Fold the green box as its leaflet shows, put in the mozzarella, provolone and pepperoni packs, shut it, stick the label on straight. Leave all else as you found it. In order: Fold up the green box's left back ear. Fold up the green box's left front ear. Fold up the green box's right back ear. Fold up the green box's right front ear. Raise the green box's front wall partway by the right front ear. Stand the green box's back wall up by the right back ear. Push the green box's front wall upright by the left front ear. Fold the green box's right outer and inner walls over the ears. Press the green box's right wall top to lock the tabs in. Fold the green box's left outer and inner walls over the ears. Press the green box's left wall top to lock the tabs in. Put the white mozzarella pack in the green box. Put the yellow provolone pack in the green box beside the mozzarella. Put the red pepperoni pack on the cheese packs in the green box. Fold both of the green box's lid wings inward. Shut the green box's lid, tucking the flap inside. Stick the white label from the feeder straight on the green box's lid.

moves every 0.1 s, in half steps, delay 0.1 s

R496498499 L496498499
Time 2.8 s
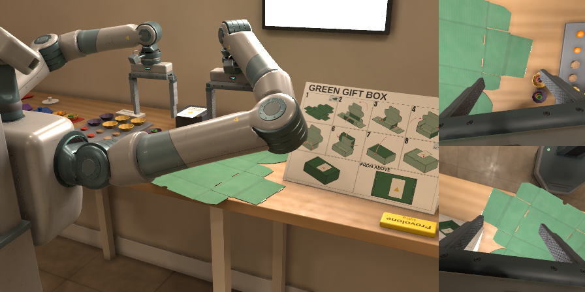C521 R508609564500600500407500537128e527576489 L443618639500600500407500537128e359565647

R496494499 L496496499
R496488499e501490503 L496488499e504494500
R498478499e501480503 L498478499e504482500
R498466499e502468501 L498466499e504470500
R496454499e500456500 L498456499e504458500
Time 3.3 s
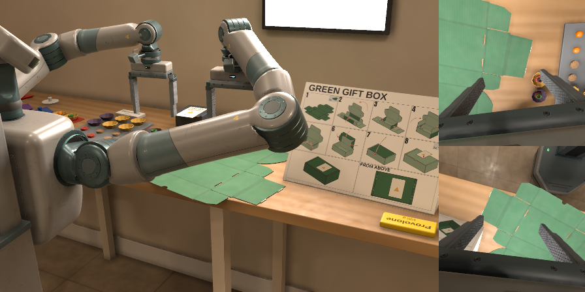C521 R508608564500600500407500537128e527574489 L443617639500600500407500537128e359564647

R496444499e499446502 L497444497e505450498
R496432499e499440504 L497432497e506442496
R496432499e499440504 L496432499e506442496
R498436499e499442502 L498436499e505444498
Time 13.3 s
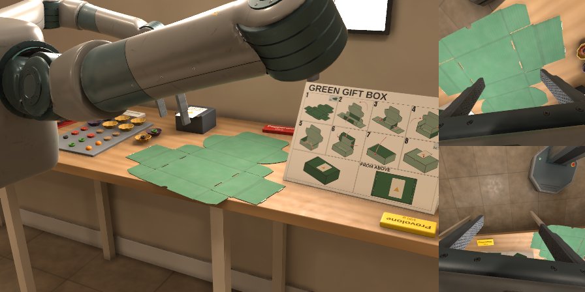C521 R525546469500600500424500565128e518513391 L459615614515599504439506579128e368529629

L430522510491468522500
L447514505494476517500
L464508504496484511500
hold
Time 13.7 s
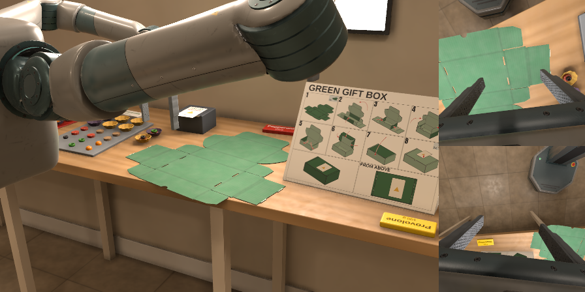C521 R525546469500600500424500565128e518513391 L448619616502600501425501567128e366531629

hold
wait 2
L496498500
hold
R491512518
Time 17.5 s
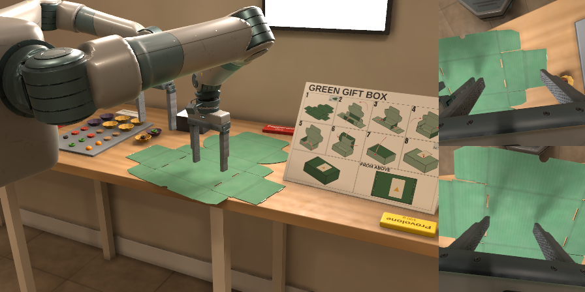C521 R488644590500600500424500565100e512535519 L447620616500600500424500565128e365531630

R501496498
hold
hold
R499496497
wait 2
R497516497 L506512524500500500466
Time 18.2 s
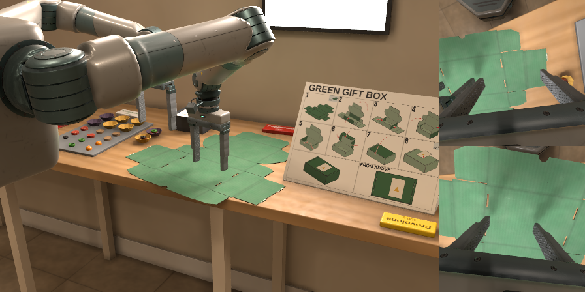C521 R489643590500600500424500565100e512535519 L447620616500600500424500565128e365531630

R497536497498502499500 L512528552500500500460
R495552496 L519542574500500500460
R496554499 L522546583500502500460e525536497
R496538499 L521548585500502500460
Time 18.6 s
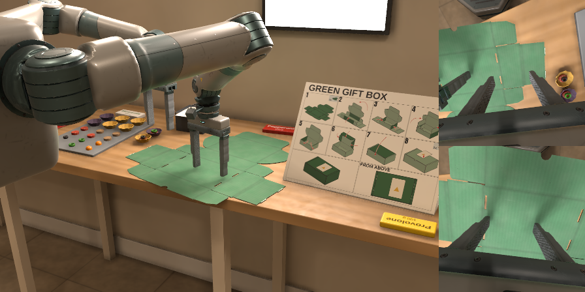C521 R488649590500600500424500565100e511538520 L449624624500600500424500565066e366534630

R497520497 L521546585502500501460
L524550584502500501460
L529556588
L537570589
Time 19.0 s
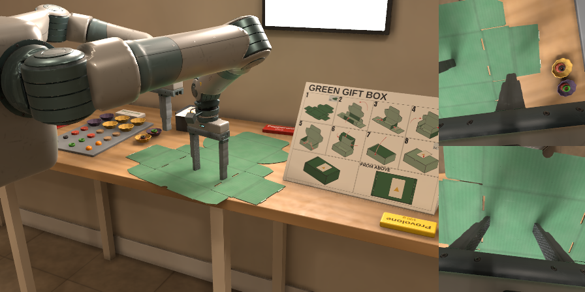C521 R488651590501600500424500565099e511540520 L452632638499600499424500565000e371540629

L540578586
L532578561e560562472
L519570533e543552478
L509558510e527538485
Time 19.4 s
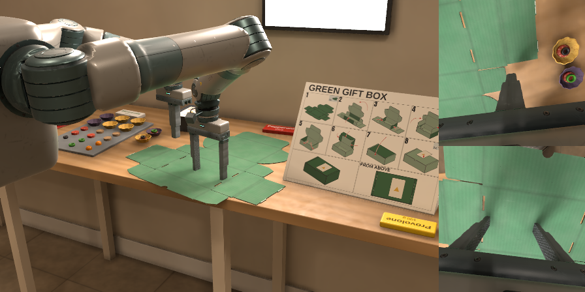C521 R488651590500600500424500565099e511540520 L458644651499600499424500565000e380550625

L505548498
L509530493501500498500
L513514488
L512498490
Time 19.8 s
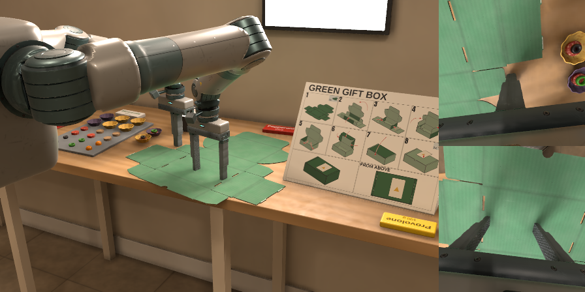C521 R488651590500600500424500565099e511540520 L459652651500600500424500565000e383555624

L509484493
L510464491
L516446487
R497516497 L523438479
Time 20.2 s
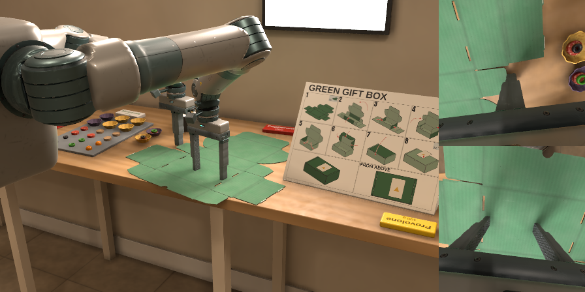C521 R488651590500600500424500565099e511540520 L460649650499600500424500565000e384555623

L532436472
L540442462e530470490
L549454456e536476484
L556482449e547492477
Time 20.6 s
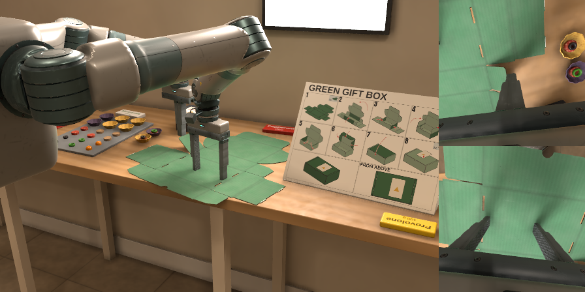C521 R488651590500600500424500565099e511540520 L464639647499600500424499565000e385549623

L564510443496502494500
L564528443494500493500
L564532443491500490500
L556544449492500488500
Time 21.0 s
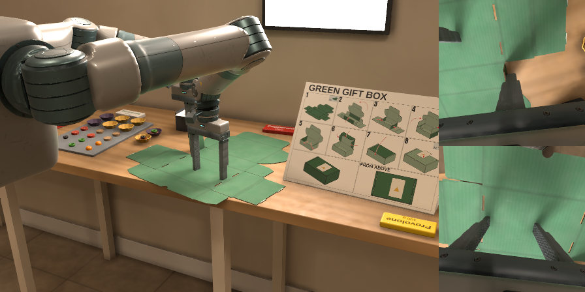C521 R488651590500600500424500565099e511540520 L474640638501600498424502565000e392549620

L547554456492500488500
L531556469493500491500
L520546482
L510528491
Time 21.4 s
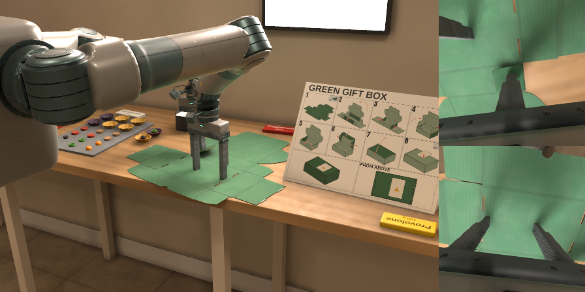C521 R488651590500600500424500565099e511540520 L481648632507600493425510565000e397556617

L501510496
L492480505503500503500e504484500
L479454516506500507500e497462507
L463438531509500510500
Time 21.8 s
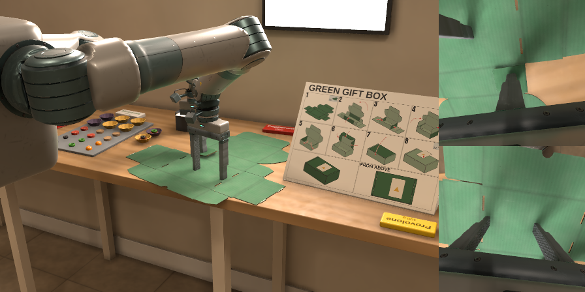C521 R488651590500600500424500565099e511540520 L481649632507600494425509565000e397558616

L449438543509500510500
L437450553507500509500
L429462552505500508500
L410476523504500506500e428468537
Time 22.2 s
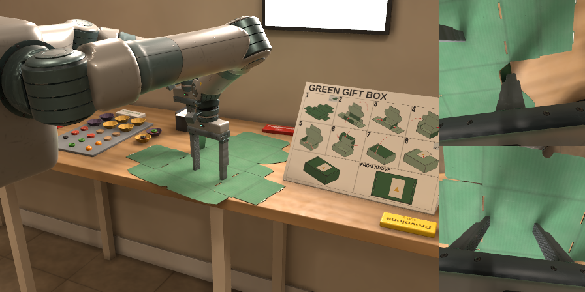C521 R488651590500600500424500565099e511540520 L473640639502600498424503565000e393550619

L392488487
L382500451
L379508430
L384514417e395488533
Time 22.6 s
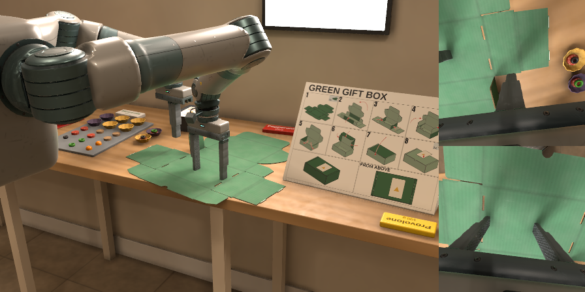C521 R488651590500600500424500565099e511540520 L457638637500600500424500565000e378545626

L386516412e405492526
L389518409e411494520
L390518407e417498516
L390520407e420502512
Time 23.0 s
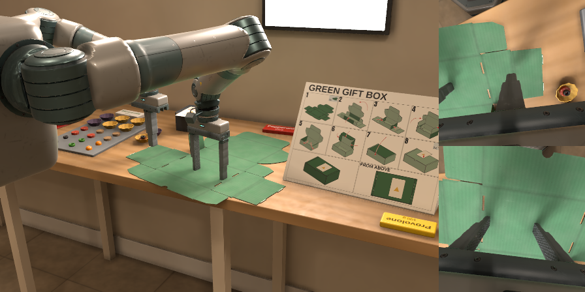C521 R488651590500600500424500565099e511540520 L439640624501600501424500565000e361542631

L395518411e428506509
L424512435e451506505
L457506462e474502501
L485502484
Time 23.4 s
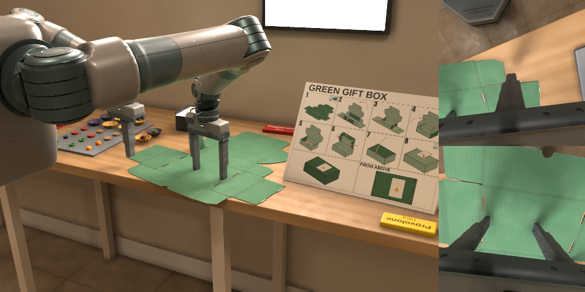C521 R488651590500600500424500565099e511540520 L423643611501600500424500565000e349542633

hold
hold
hold
L501518498
L503538499
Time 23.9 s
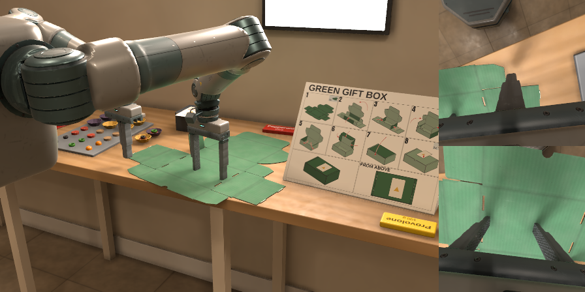C521 R488651590500600500424500565099e511540520 L422643610500600500424500565000e348542633

L503548497
L506544496
L510530491
L513514488
